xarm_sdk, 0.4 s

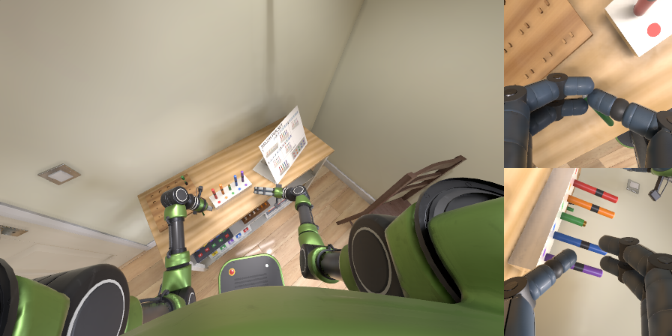R 493 -99 91, 27 96 0, -42 12 90, 22, tips 0 -20 145, 12 19 147, -12 19 147. L 430 202 114, 25 12 -96, -27 -94 -19, 0, tips 0 8 128, 12 -4 130, -12 -6 131. Base. Camera 102 -11 940, 54 -8 -84, -15 -99 0
right.set_servo_cartesian([492.6, -99.4, 90.6, 90.3, 25.6, 164.7])
right.set_gripper_position(148)
right.move_thumb(0.0, -20.0, 145.4)
right.move_index(11.5, 19.0, 146.9)
right.move_middle(-11.5, 19.1, 146.9)
left.set_servo_cartesian([430.5, 201.6, 113.9, -168.5, -11.7, -18.6])
left.set_gripper_position(0)
left.move_thumb(0.0, 8.2, 128.2)
left.move_index(11.5, -3.7, 129.7)
left.move_middle(-11.5, -6.5, 130.8)
base.move(0.0, 0.0, 0.0)

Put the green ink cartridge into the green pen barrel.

right.set_servo_cartesian([493.0, -99.3, 90.4, 90.3, 25.6, 164.7])
right.set_gripper_position(147)
right.move_thumb(0.0, -20.3, 145.5)
right.move_index(11.5, 19.1, 146.8)
right.move_middle(-11.5, 18.5, 146.9)
left.set_servo_cartesian([462.3, 161.1, 170.3, -149.2, -28.5, -24.8])
left.move_thumb(0.0, 7.3, 127.3)
left.move_index(11.5, -3.4, 129.7)
left.move_middle(-11.5, -2.7, 128.7)
base.move(-0.1, -0.1, 0.0)
